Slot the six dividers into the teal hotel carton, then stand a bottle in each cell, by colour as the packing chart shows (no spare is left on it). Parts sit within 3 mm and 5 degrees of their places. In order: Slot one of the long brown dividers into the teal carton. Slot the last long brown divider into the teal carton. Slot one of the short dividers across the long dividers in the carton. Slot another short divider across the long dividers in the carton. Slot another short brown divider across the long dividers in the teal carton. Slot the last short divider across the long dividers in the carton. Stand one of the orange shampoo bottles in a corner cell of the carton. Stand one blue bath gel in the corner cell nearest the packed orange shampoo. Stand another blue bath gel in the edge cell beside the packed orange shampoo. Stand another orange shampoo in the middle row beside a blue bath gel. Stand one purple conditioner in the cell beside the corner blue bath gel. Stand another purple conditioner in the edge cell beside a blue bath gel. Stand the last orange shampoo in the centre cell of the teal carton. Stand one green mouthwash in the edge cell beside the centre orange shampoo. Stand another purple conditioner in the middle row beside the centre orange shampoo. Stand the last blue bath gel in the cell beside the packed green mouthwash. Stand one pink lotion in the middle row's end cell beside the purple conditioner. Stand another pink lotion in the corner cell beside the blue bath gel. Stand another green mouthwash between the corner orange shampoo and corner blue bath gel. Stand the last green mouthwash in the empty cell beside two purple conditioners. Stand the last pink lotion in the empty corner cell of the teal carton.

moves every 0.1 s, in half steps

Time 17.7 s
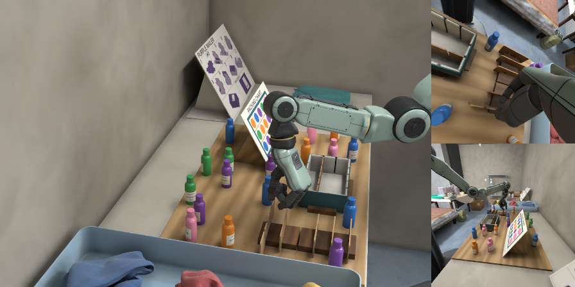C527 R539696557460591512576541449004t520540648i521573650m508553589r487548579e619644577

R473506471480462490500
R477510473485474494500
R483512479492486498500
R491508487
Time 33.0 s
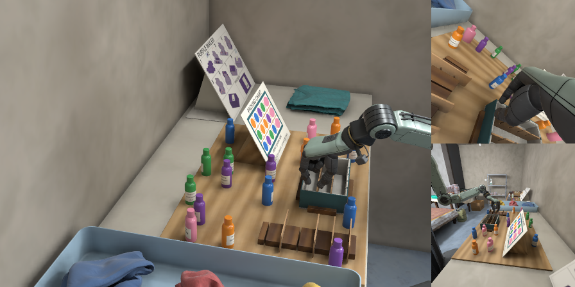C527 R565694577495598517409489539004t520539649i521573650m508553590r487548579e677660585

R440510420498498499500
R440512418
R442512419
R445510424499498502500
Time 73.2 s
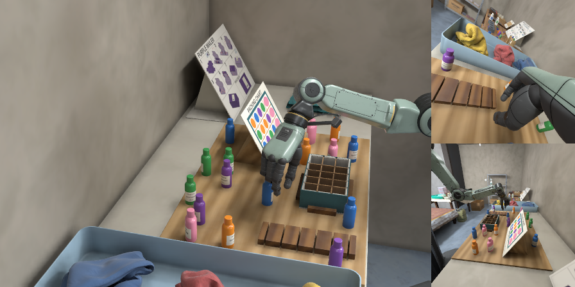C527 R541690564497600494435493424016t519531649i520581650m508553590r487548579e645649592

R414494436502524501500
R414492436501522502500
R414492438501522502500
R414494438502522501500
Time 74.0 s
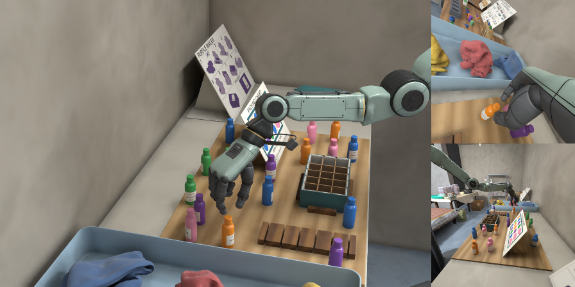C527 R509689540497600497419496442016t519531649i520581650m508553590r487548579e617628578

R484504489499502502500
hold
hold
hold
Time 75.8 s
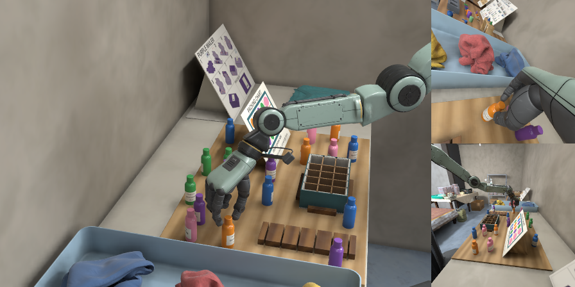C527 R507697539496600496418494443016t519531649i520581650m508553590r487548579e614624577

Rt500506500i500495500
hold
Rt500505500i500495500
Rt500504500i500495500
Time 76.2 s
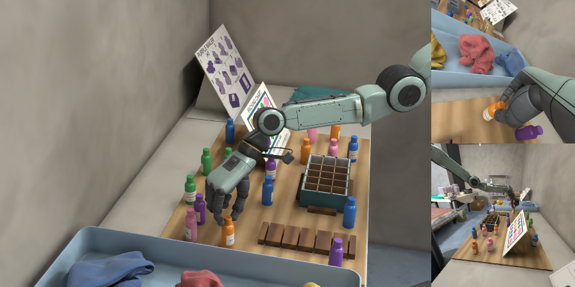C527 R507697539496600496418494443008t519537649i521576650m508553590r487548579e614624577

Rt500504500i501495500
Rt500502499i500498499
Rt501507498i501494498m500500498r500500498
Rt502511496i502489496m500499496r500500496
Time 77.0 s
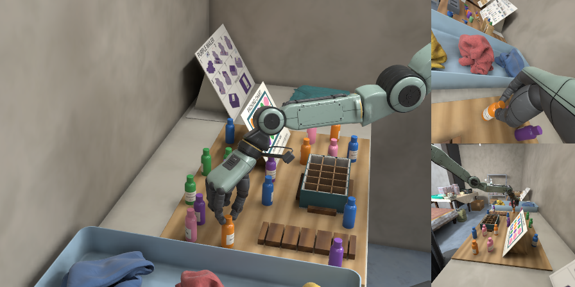C527 R507695539496600496418495443004t519539648i521573650m508553584r487549574e615625577

R505440504500498500500m500500496r500501497
R510420509500496500500
R523420521500492500500m500500496r500501497
R539428532501490498500
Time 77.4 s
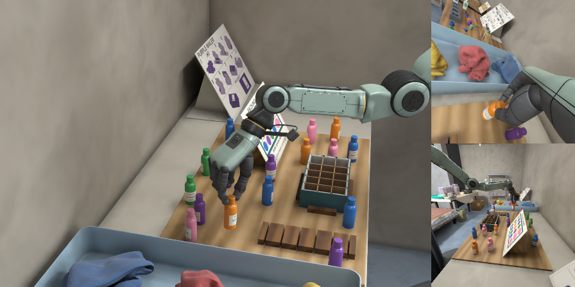C527 R510680542495600496420494440004t519540649i521573650m509553579r487550570e619629579

R554444544501486498500m500501497r500501497
R565458556501484498500
R576476563501484498500
R579488566501484498500
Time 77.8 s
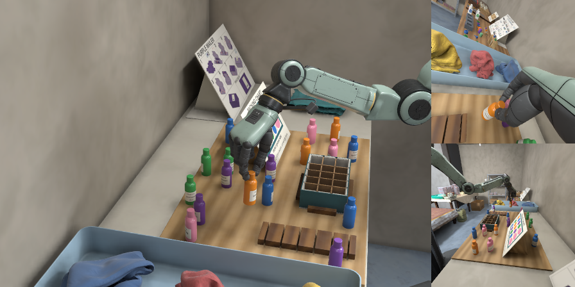C527 R523670553495600496427494432004t519540649i521573650m509554576r487551567e628638585

R581498565499484498500
R581500565499484498500
R581500567501484496500
R579500566501484496500
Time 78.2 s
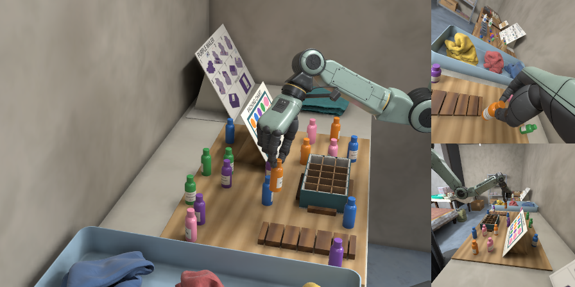C527 R541670567495600496435494424004t519540649i521573650m509554576r487551567e639646593

R579502566501484498500
R579504566501484498500
R576508563501486496500
R569516557501490496500
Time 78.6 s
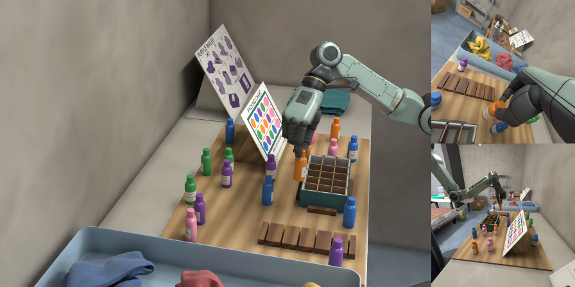C527 R558670581496600496444494418004t519540649i521573650m509554576r487551567e650651598

R551522541499494498500
R528526525
R513518512501498498500
hold
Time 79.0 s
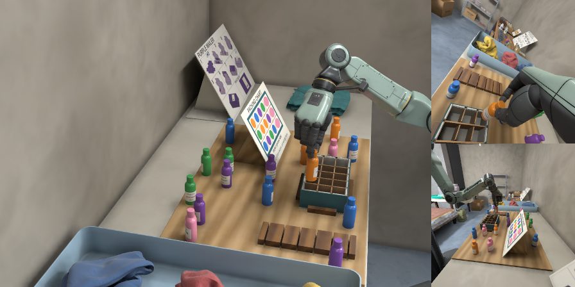C527 R566675588497600495446494416004t519540649i521573650m509554576r487551567e656654599

hold
hold
R500500500
R500506500502500499500
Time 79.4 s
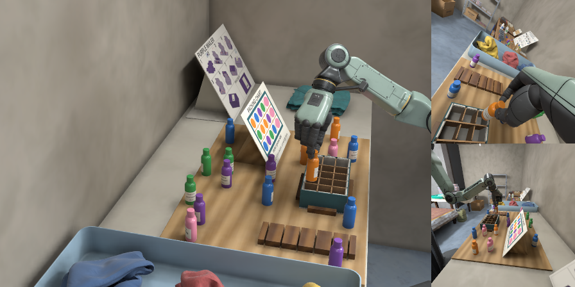C527 R566675588497600495446495416004t519540649i521573650m509554576r487551567e656654599

R500520500
R499538502502500499500
R501556502
R502562501
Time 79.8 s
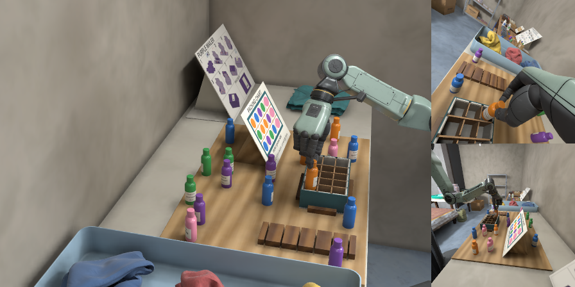C527 R566683588498600497446496416004t519540649i521573650m509554576r487551567e658655599

R500560500
R500552500t502512496r500501500
R500536500
R500522500t501508498i501493498
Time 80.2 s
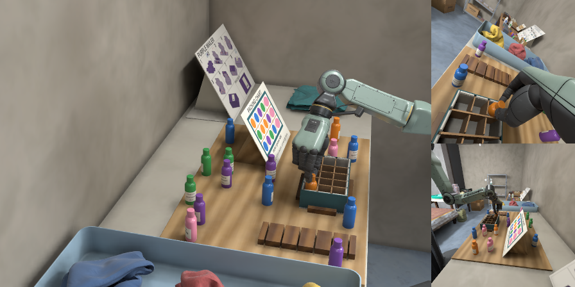C527 R566695588498600497446496416004t520540648i521573650m509554576r487551567e661656598

R500510500t500502500i500498500r500499500
R502506501t500499500i500501500
hold
Rt500499500
Rt500499500i500501500
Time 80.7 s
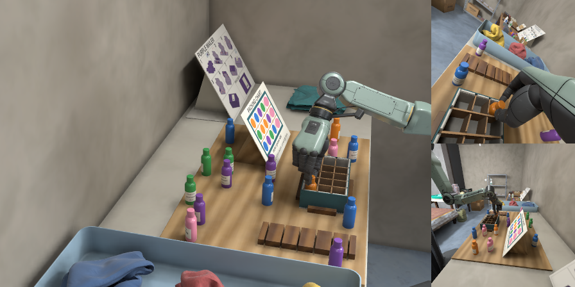C527 R566696588498600497446496416007t519538649i521575650m509554576r487550567e661656598

Rt500496500i499504500
Rt500494500i499507500m500500502r500499504
Ri499505500m500499509r500499506
R501498498i500502500m499500506r500499507
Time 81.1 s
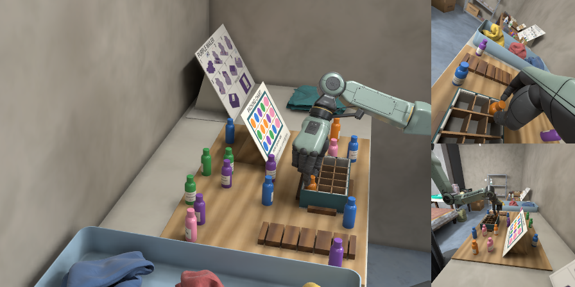C527 R566696588498600497446496416016t519532649i520581650m509553582r487549572e661656598

Rm499500505r500499507
Rm500501504r500499506
Rm500500503
Rm500500503
Rm500500502
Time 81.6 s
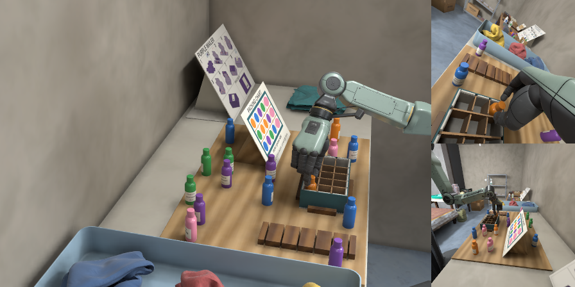C527 R566696588498600497446496416016t519532649i520581650m508553586r487548579e661656598

R500490500m500500502
R500476500m500500502
R509468492
R518464480
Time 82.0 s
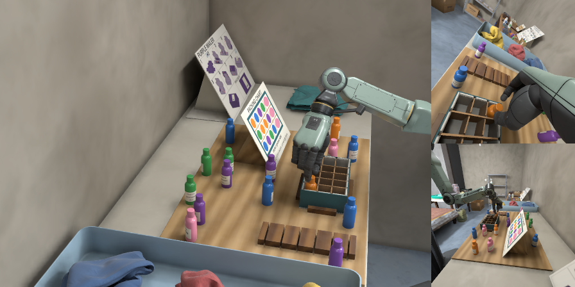C527 R567692587498600497446496416016t519532649i520581650m508553589r487548579e661656598

R534470462
R549480445
R558492433498500499500
R562500430
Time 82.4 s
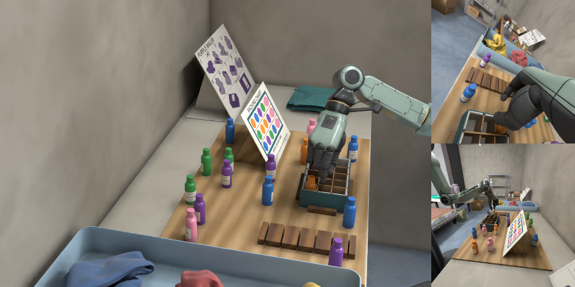C527 R577687576498600497446496416016t519532649i520581650m508553589r487548579e670658594

R558504435498500501500
R552506442
R540508455
R527510472
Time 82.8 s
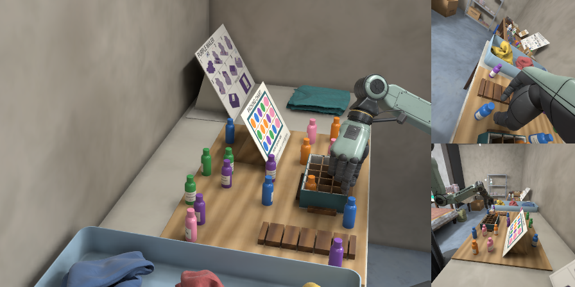C527 R588688564497600496446495416016t519532649i520581650m508553589r487548579e683660591

R512508487
hold
hold
R500500500
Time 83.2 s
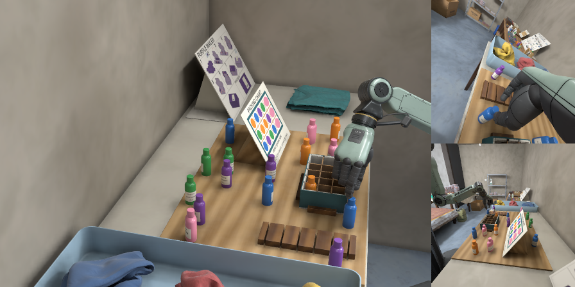C527 R589689562497600496446495416016t519532649i520581650m508553589r487548579e684661590

hold
R500510500
R500526500
R500532500
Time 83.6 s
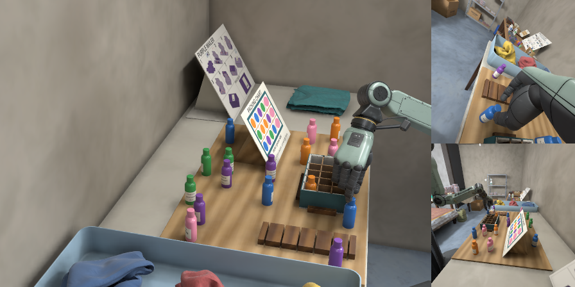C527 R589693562497600496446495416016t519532649i520581650m508553589r487548579e685661590

R500532500
R500522500
R500508500
hold
hold
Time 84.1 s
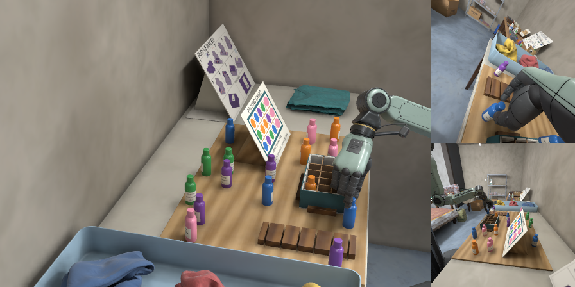C527 R589696562497600496446495416016t519532649i520581650m508553589r487548579e686661590

Rt500504500i500497500
Rt500505500i500496500
Ri500496500
Rt500504500i500496500
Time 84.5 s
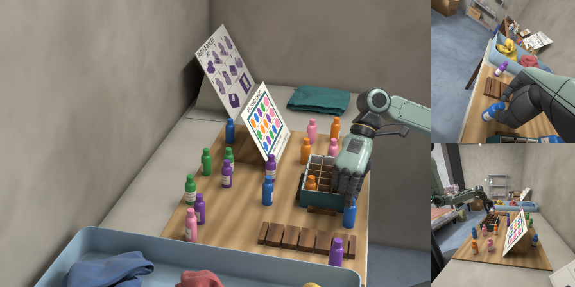C527 R589696562497600496446495416009t519536649i521577650m508553589r487548579e686661590

Rt500504500i500496500
Rt500504500i500496500
Rt500499500i500498500
Rt501503499i501496499
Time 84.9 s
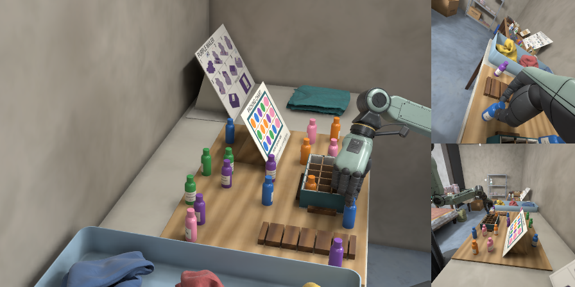C527 R589696562497600496446495416007t519538649i521575650m508553589r487548579e686661590

Rt501509497i501492497m500500496r500501497
Rt501513496i502489496r500500496
R500490500m500500496
R500474500m500500496r500500497
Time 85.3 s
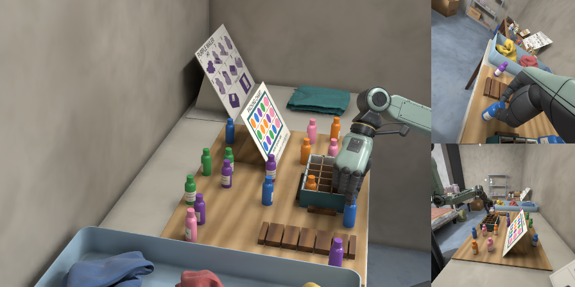C527 R589695562497600496446495416004t519540648i521573649m508553585r487548575e686661590

R499450502i501489497m500500496r500500497
R499426504m500500496r500500497
R498414514m500500496r500501497
R495412526t502511497r500501497
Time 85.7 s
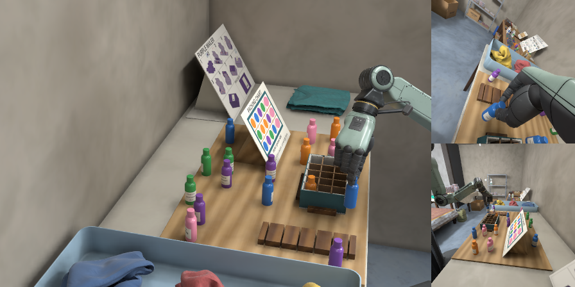C527 R589679564497600496446495416004t519540648i521573650m508553579r487549571e681660591

R490428543m500500497r500501497
R487452559
R487482569m500501497r500501498
R485506573
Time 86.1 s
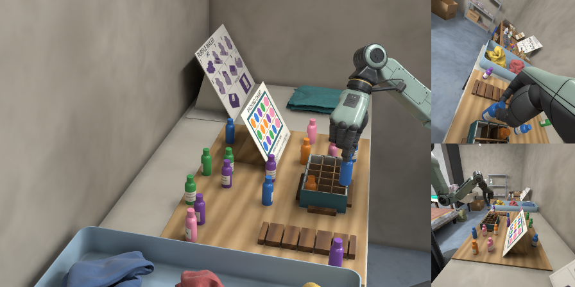C527 R586670577497600495446494416005t519540648i521573650m508554576r487550568e673659593

R489520553
R494526527r500501499
R497518510
hold
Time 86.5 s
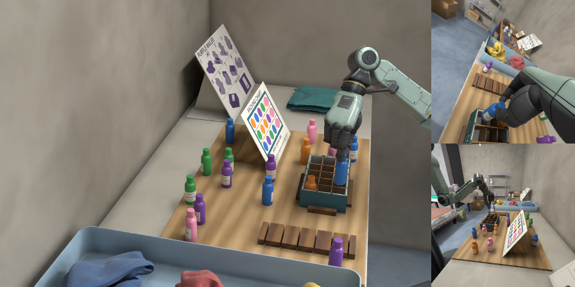C527 R585675583497600495446495416005t519540648i521573650m508554575r487551567e672659595

R502502499500500500500
hold
R500500500
R500512500
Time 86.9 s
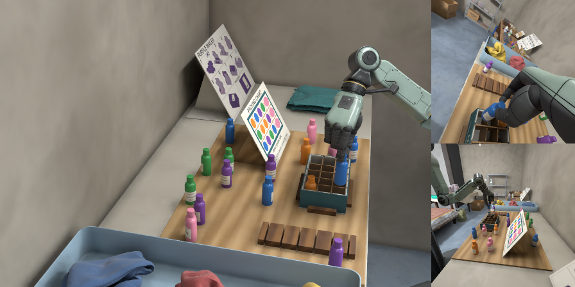C527 R585675583497600495446494416005t519540648i521573650m508554575r487551567e673659595

R500532500
R500552500
R500562500
R500562500
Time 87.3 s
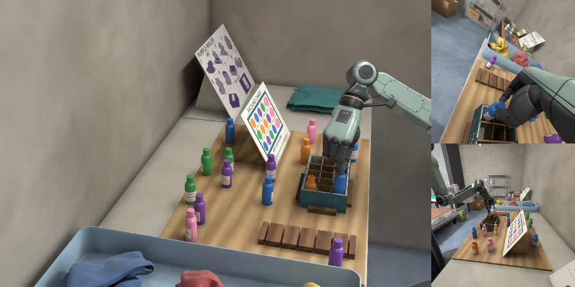C527 R585687583498600495446495416005t519540648i521573650m508554575r487551567e676660594

R500558500
R500544500
R500528500t501510497i501490497
R500516500t501504499i501496499
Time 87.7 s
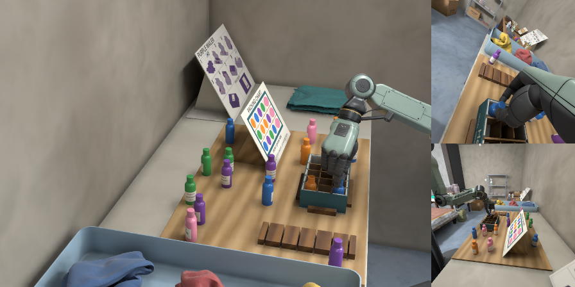C527 R585696583497600495446495416005t519540648i521573650m508554575r487551567e679660593

R502508501t500499500i500501500
hold
R500504500t500499500
Rt500499500i500501500
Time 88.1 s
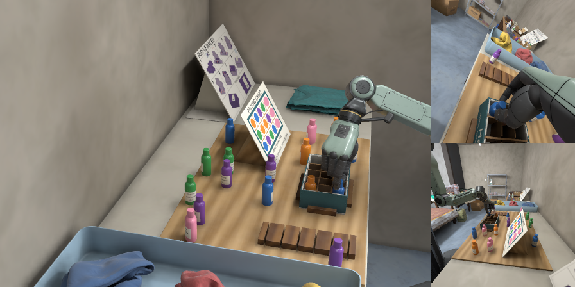C527 R585696583497600495446495416007t519538648i521575650m508554575r487551567e680660593

Rt500498500
Rt500494500i499505500m500500502r500499502
Rr500498506
Rm500498508r500497508
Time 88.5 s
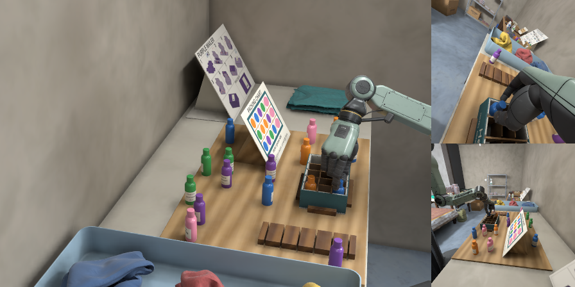C527 R585696583497600495446495416015t519533648i520580650m508554577r487550571e680660593

R500488500m500496508r500498508
R500474500m500499508r500499506
R485466500500502500500m499501505
R468468503500506500500m499502504
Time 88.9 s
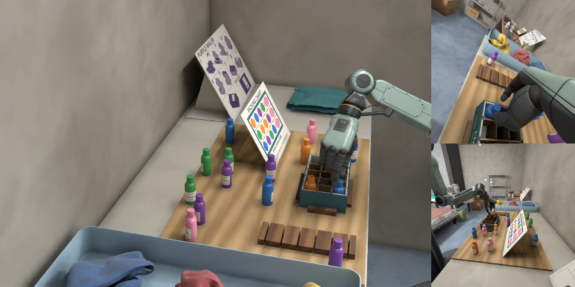C527 R583691583497600495445494417015t519532648i520581650m508552587r487548579e678660594

R442474506500516500500m500500503r500500501
R420482510500526500500m500500502
R406490510500532500500
R401496511500534500500
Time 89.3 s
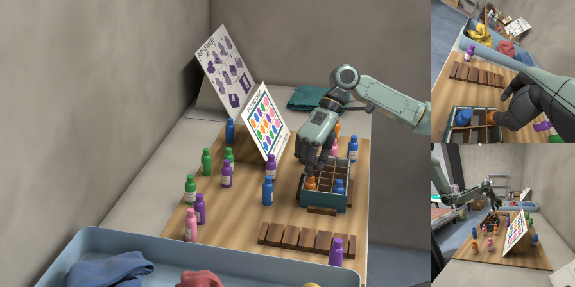C527 R565687585497600496430495429015t519532648i520581650m508552589r487548579e667657596

R401500511500536500500
R399502511499536502500
R406504510501532502500
R418506510501526502500
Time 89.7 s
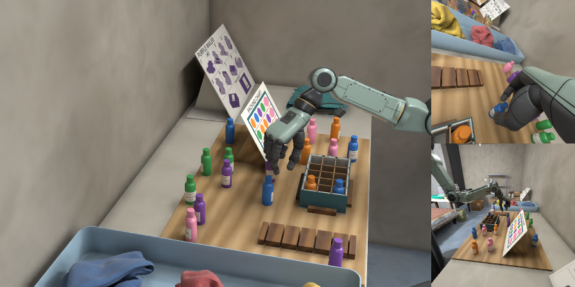C527 R544688588497600497414496449015t519532648i520581650m508552589r487548579e653653596

R438508507501518502500
R459508505
R480506503501504502500
R493502502
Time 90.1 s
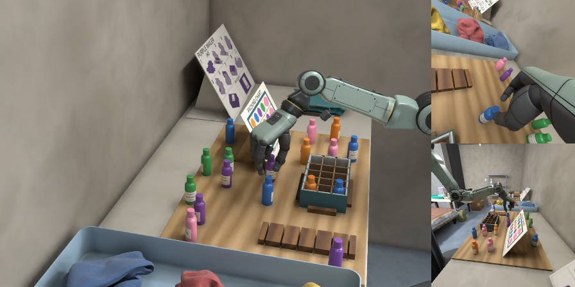C527 R536689589496600497411496454015t519532648i520581650m508552589r487548579e646650597

hold
hold
R500516500499500502500
R498530499
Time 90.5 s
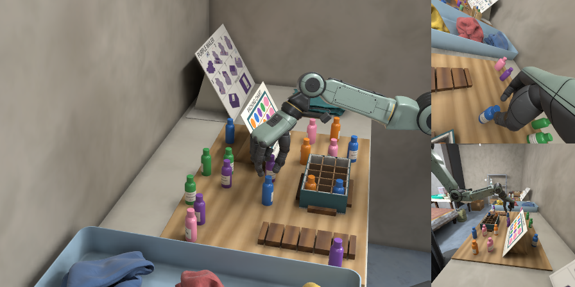C527 R536692589495600497411495454015t519532648i520581650m508552589r487548579e647650597

R500534500
R500528500
R500518500
R500506500
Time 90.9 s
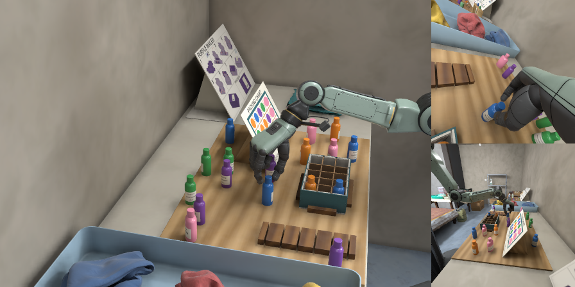C527 R536697589495600497411494454015t519532648i520581650m508552589r487548579e648651596

hold
Ri500499500
Rt500503500i500496500
hold
Rt500503500i500495500
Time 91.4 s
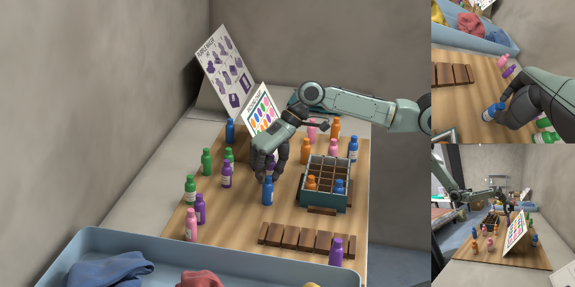C527 R536697589495600497411494454011t519534648i520577650m508552589r487548579e648651596

Rt500503500i500495500
Rt500503501i500495500
Ri501495500
Rt500499500i500499500
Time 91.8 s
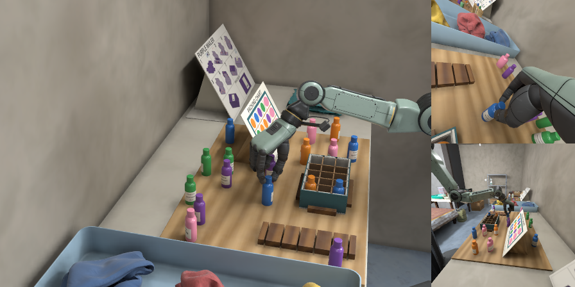C527 R536697589495600497411494454007t519536649i521573651m508552589r487548579e648651596

Rt501504498i501495498m500500499r500501499
Rt501509497i501491497m500500496r500500497
R500498500t501513496i502489496r500500496
R500486500t501512497m500500496
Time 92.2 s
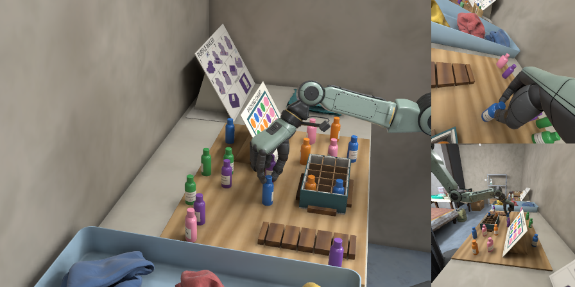C527 R536696589495600497411494454005t519537648i522571650m508552586r487548576e648651596

R500468500m500500496r500500497
R500444500m500500496r500500497
R502426501m500500496r500500497
R508412502m500500496r500501497
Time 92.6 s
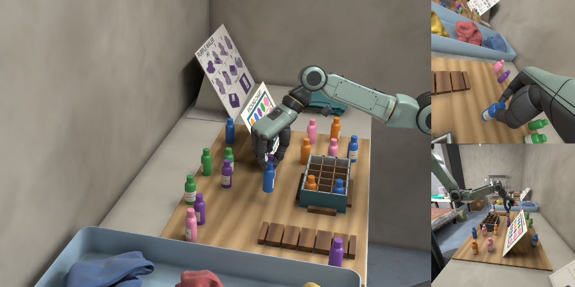C527 R536683589495600497411494454005t519538648i522571649m508553581r487548572e646650597

R517408505m500500496r500501497
R535416510
R551426512t502512497m500501497r500501497
R570450518
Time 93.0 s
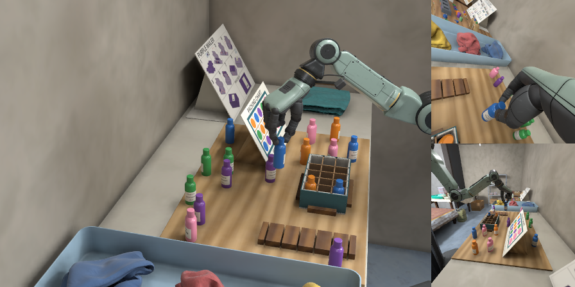C527 R545665591494600497411493454005t519538648i522571650m508553576r487550569e647650598

R583474522
R591498524t502511497r500502499
R588518521
R570540518
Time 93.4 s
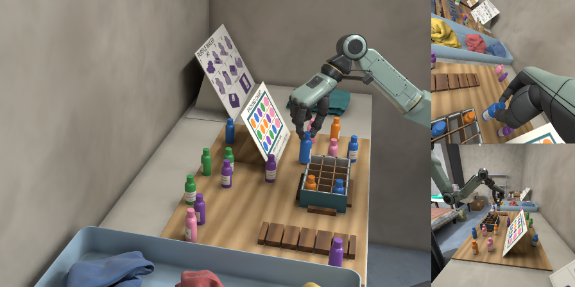C527 R563666596494600497411493455005t519538648i522571650m508554576r487552567e660656598

R549552512
R527546506
R510534503
R502518501
